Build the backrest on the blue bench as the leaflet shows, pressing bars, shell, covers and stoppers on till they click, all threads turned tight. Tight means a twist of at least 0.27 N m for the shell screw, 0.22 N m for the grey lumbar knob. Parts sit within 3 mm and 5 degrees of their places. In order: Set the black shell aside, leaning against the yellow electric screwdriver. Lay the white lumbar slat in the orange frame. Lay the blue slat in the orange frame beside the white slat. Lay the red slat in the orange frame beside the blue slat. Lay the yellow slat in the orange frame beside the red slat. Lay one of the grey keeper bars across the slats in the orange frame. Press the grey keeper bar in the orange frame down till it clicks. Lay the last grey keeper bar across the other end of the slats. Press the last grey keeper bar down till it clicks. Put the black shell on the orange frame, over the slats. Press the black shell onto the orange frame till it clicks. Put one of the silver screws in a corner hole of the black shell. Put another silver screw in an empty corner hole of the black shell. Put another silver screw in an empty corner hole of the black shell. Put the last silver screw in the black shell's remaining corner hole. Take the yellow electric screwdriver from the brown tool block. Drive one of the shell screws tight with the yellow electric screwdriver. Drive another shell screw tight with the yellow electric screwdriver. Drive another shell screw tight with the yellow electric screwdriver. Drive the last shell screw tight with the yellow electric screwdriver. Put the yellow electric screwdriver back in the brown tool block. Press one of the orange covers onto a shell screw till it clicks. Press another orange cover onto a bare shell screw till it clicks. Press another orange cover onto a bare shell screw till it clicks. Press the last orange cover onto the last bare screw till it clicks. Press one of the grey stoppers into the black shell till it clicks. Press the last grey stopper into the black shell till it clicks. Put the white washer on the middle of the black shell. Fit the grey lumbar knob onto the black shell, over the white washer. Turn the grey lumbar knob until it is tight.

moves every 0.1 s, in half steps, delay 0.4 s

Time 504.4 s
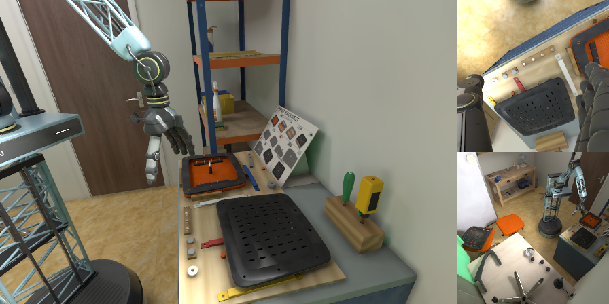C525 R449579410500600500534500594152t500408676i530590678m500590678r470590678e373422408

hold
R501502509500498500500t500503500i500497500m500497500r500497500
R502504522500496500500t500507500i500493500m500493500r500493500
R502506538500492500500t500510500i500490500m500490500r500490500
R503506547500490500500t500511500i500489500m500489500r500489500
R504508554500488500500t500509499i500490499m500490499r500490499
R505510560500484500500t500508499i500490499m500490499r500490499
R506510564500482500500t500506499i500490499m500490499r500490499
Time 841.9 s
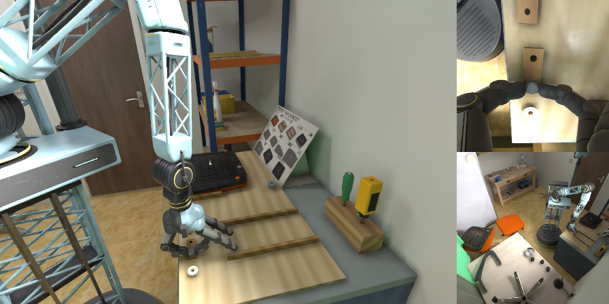C525 R464638375504600501598496519016t500478658i530625657m500518660r470625657e461454389

Ri500492506r500492506
Ri500492506r500492506
Rt500503499i500492506r500492506
Ri500492505m500495498r500492506
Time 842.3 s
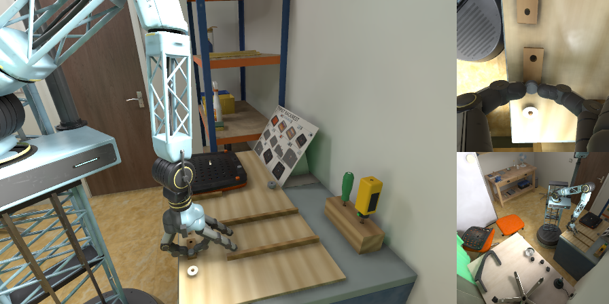C525 R464638375504600501598496519015t500478657i530623659m500516659r470622659e461454389

Rt500504499i500493505r500492506
hold
R499496498i500495503r500492505
R499492498i500498501r500492505
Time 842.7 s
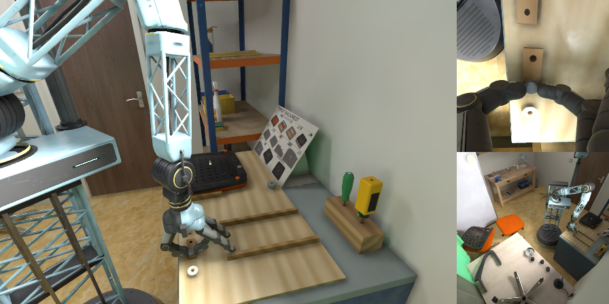C525 R464638375504600501598496519015t500478658i530613666m500516660r470617663e460454389

R498488497r500492505
R498486497i500499500r500492505
R500484500r500492505
R503482505
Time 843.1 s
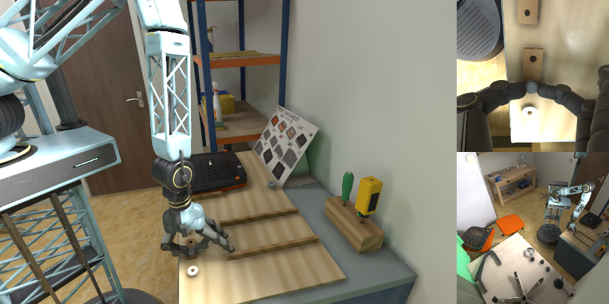C525 R464638376505600501598495519014t500479658i530606671m500516660r470614666e460453390

R507478524i500497502r500496502
R511476549
R519480582
R527484605
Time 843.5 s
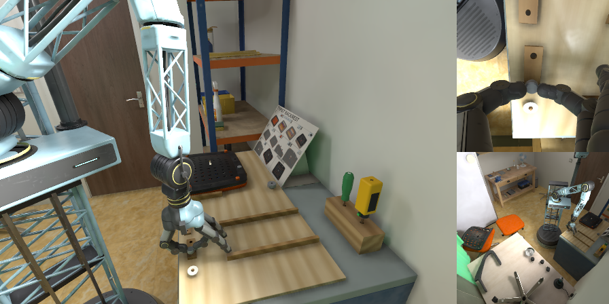C525 R464635375504600501598496519014t500479658i530603672m500516660r470604672e458450387

R530488617
R529488620
R527488619
R529486620
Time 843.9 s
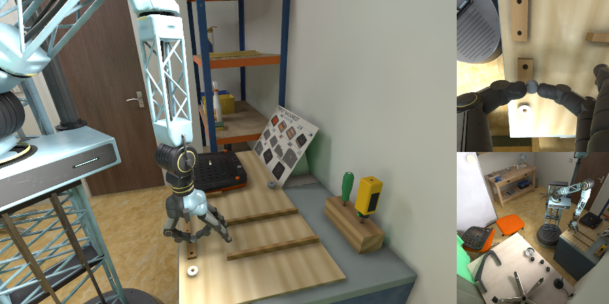C525 R465631382504600501598496519014t500479658i530601674m500516660r470600674e454446389

R531486619e493506532
R530486617e497510530
R528488618e497512534
R528488618e497516539
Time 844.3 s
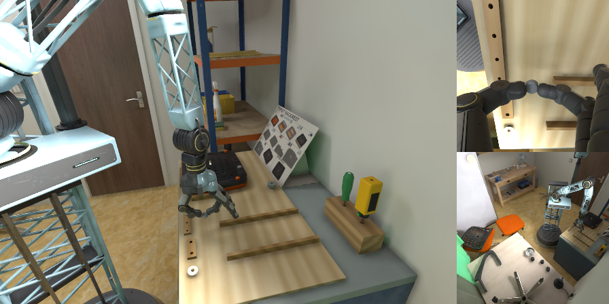C525 R473628408504600501598496518014t500479658i530600674m500516660r470600674e451445399

R528488618e498518540
R530488617e500520542
R528486618e499524545
R528488618502500499500
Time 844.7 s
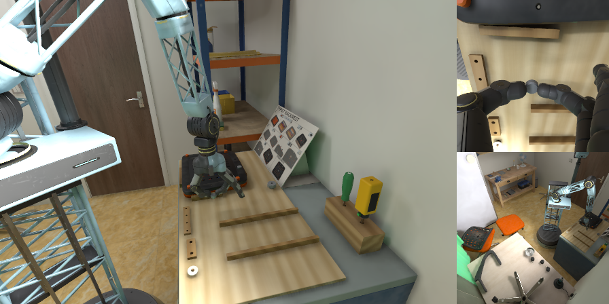C525 R479626429504600500598496518014t500479658i530600674m500516660r470600674e450446406

R529486620
R528488618i500501499m500494497
R530488617
R529488620502500499500
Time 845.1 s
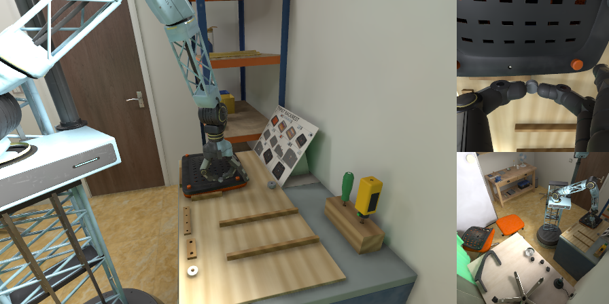C525 R486623456503600500598497519014t500479658i530600674m500516660r470600674e450451415

R529486620i500499500
R529488615
R527496612
R525506601
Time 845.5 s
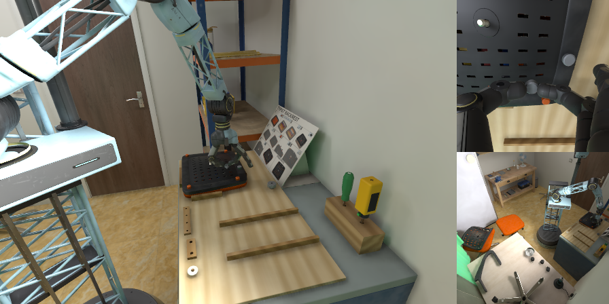C525 R492621477503600501598496518014t500479658i530600674m500516660r470600674e451458424

R517530571
R508546537
R503540510
hold
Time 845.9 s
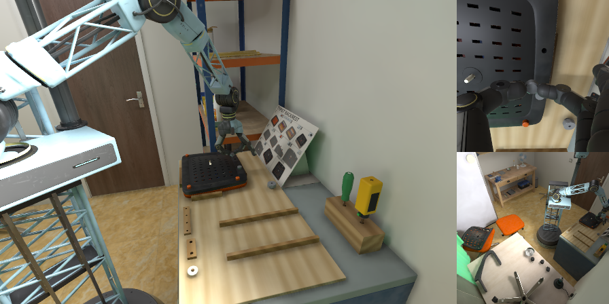C525 R499619503503600501598497518014t500479658i530600674m500516660r470600674e451468435

hold
hold
hold
R499502498
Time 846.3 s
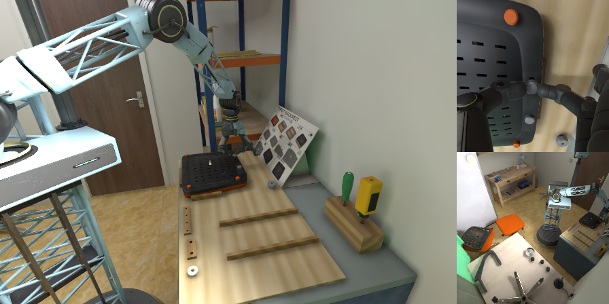C525 R502626513503600500598497518014t500479658i530600674m500516660r470600674e452479442

R497506499
R497508499498500501500
R498508501
R500508500
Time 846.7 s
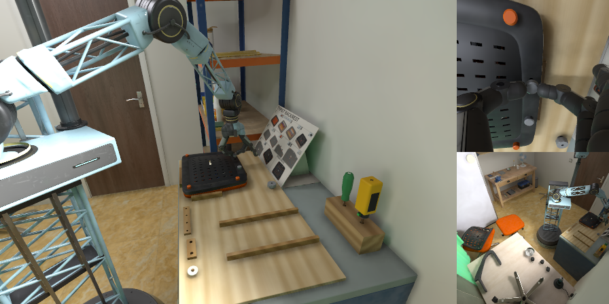C525 R502626514504600501598496518014t500479658i530600674m500516660r470600674e452478442

R499510498
R499510498
R499510498
hold
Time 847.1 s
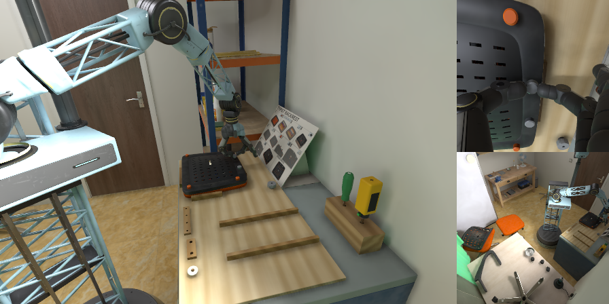C525 R502627514503600500598497518014t500479658i530600674m500516660r470600674e452480442

hold
hold
R498502501
R500504500
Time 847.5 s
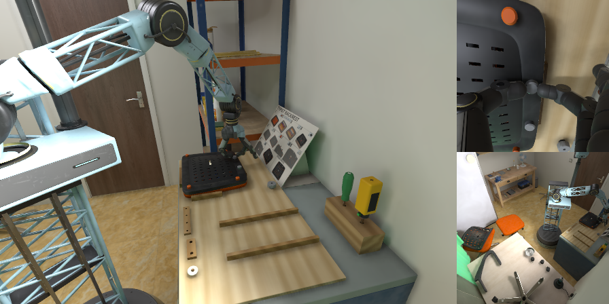C525 R502629514503600500598497518014t500479658i530600674m500516660r470600674e452481443

R499506498
R499508498
R499510498
R499512498
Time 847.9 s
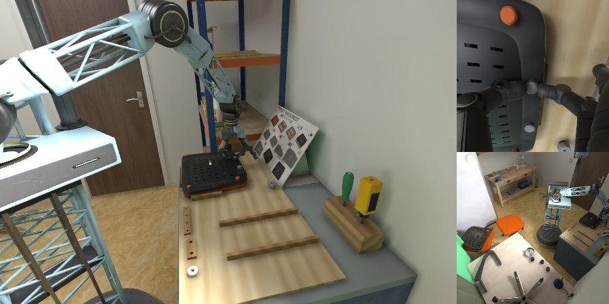C525 R502630514503600500598497518014t500479658i530600674m500516660r470600674e452481443

R499514498
R497514499
hold
Rt500502500
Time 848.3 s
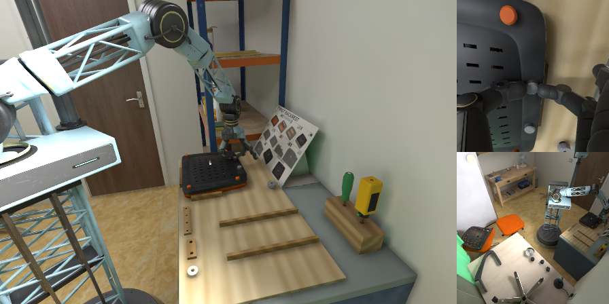C525 R502631513504600501598496518015t500479658i530600674m500517660r470600674e453482443

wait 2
R497506499
R497500499m500495498
Rt500501500m500498499
R497500499t500499500m500500499
Rm500501500
Rt500498500
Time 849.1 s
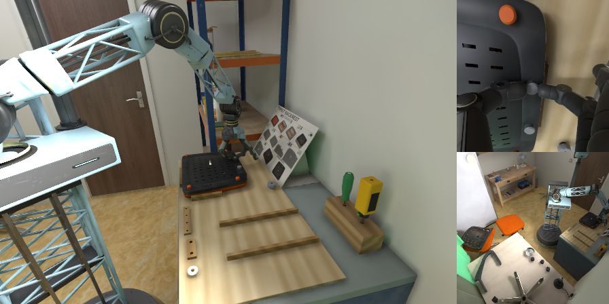C525 R502631513503600501598497518015t500479657i530600674m500517659r470600674e453482443

Rt500498500m500501500
Rt500496500m500503500
Rt500492500i500508496m500508500r500508496
Rt500492501i500515491r500515491
Rt500492501i500519488m500505501r500516489
Ri500516489r500514490
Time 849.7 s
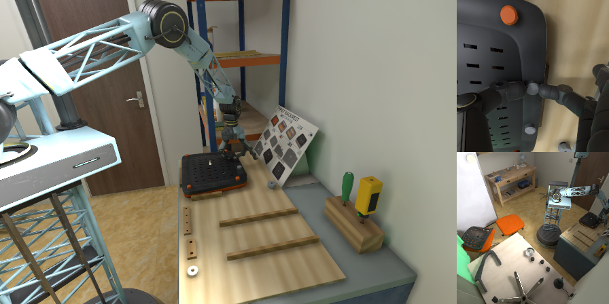C525 R501631513503600500598497518017t500478658i530600674m500518659r470600674e452482443

Ri500511491r500511491
Ri500506495
Rr500503497
Ri500505496r500505496
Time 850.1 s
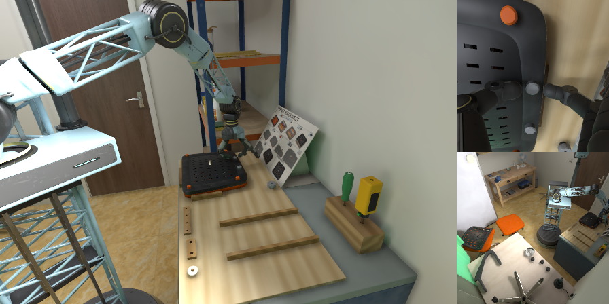C525 R502631514503600500598497518031t500471657i530615665m500526660r470614665e452482443

Ri500503497r500505496
Rt500499501r500505496
Rr500501499
R497490490500502500500t500495501m500504500
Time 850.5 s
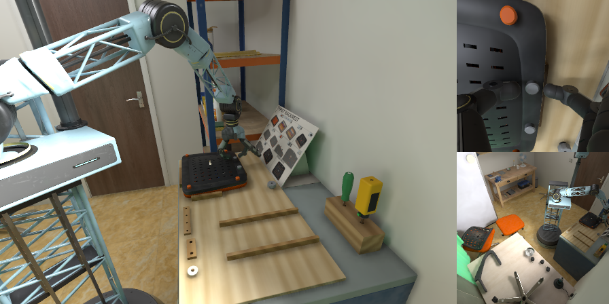C525 R502631514503600500598497518033t500470657i530623659m500526660r470620661e453482443

R494468474t500493501e500464477
R490458443500504500500t500495501m500504500e500440461
R482472411500506500500t500499500e499432452
R477494388500510500500t500502500e500438449
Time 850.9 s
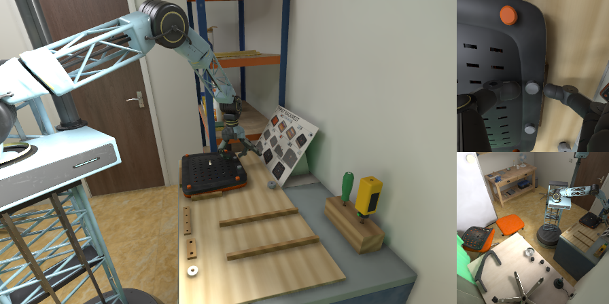C525 R502631513503600500598497518033t500470657i530625657m500526660r470624657e453482443

R475502380500510500500
R477502379500510500500t500502500
R473500381500510500500
R475502380498512501500
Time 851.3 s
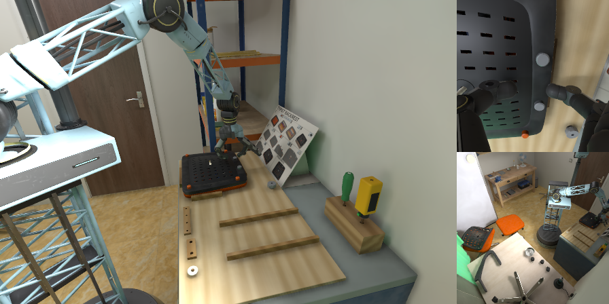C525 R499625500503600500599497515042t500465658i530625657m500530660r470624657e452472437

R475502380498514501500
R477502379498514501500
R475502380498512501500
R475502380498514501500
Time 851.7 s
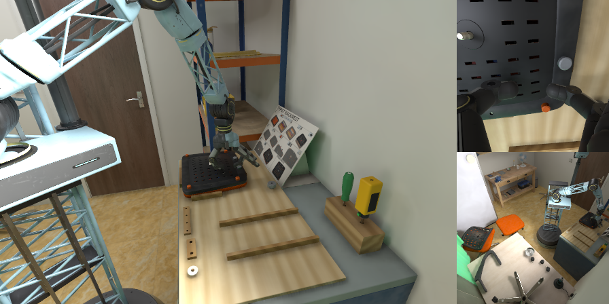C525 R493625476504600501600496507040t500467658i530625657m500530660r470624657e451460427

R473502381498514501500
R475502380500514500500
R475502380500514500500
R475502380498514501500
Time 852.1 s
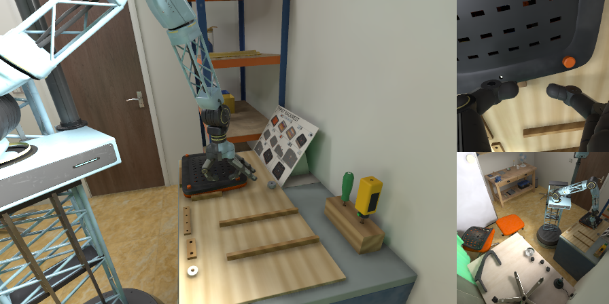C525 R487626452504600500600496498040t500467658i530625657m500530660r470624657e450452418

R475502380498514501500
R475502380498512501500
R475502380500512500500
R475502380500512500500
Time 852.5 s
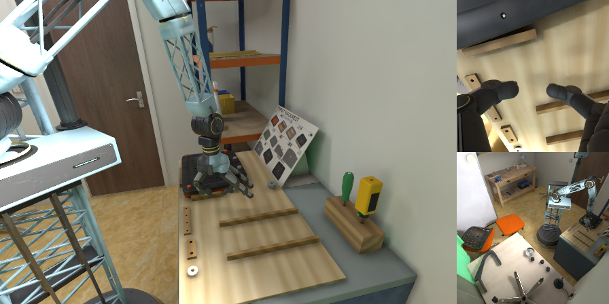C525 R482626428505600500599496488040t500467658i530625657m500530660r470624657e450447409

R475504380500514500500
R475502380498512501500
R475502380497512499500
R475502380499510498500
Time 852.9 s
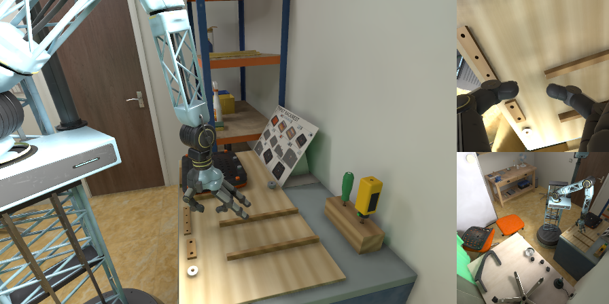C525 R476627403504600499598496479040t500467658i530625657m500530660r470624657e451444398

R475504387500508500500
R481510402500508500500
R485524428
R491526457
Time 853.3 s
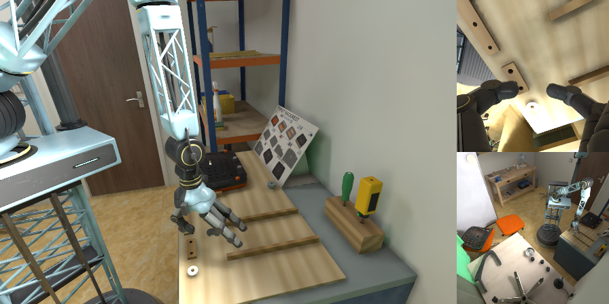C525 R471627379505600498596495471040t500467658i530625657m500530660r470624657e453443384

Re512516505
hold
hold
hold
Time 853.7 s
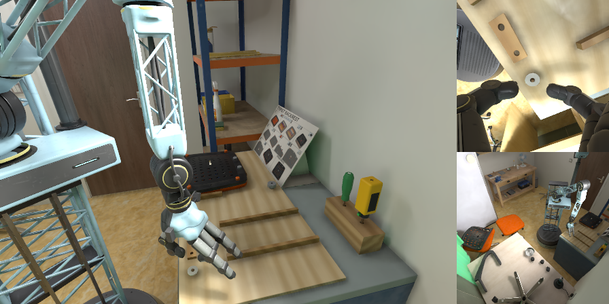C525 R466630362505600499594495467040t500467658i530625657m500530660r470624657e455445370

R502516499
R502532499
R500538500
R500530500
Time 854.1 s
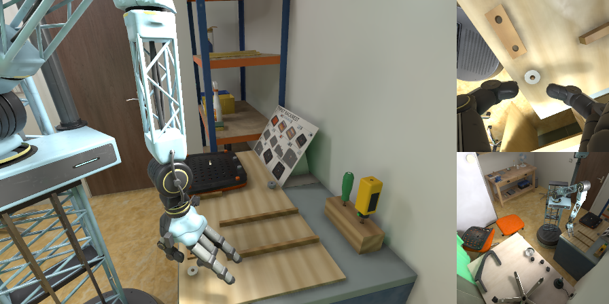C525 R466631360505600499594495467040t500467658i530625657m500530660r470624657e456447370

R500520500
R500516500
hold
hold
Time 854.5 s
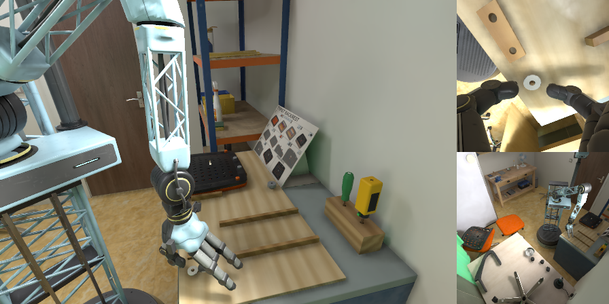C525 R466637360505600498594495467040t500467658i530625657m500530660r470624657e460452372

hold
R500500500t500504500m500496500
Rt500505500m500495500
Rt500505500m500495500
